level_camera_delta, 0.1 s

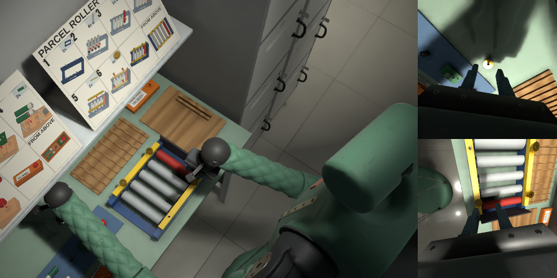R 28 1569 607, -30 95 4, -85 -28 44, 36. L -392 1690 488, -2 100 0, -6 0 100, 40. Base. Camera 1742, 5 90 42, 100 -5 0

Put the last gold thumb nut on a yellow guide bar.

R500500500 L500503500500500499500 B500500500
